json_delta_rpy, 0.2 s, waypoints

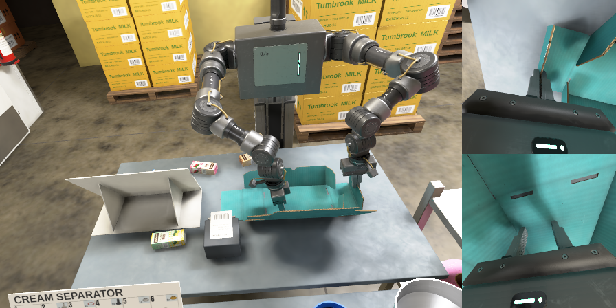R 551 -36 796, 0 21 -98, -100 0 0, 49. L 513 244 854, 1 10 -99, -1 -99 -10, 2. Base. Camera 1298 -145 1685, -77 -7 -63, -1 100 -9

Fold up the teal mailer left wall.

{"right": {"position": {"x": -1.2, "y": 0.2, "z": -10.1}, "rotation": {"roll": 0.2, "pitch": 0.1, "yaw": -0.1}}, "left": {"position": {"x": 2.3, "y": -8.3, "z": -1.4}, "rotation": {"roll": 6.5, "pitch": 0.1, "yaw": 0.0}, "grip": 0.00}}
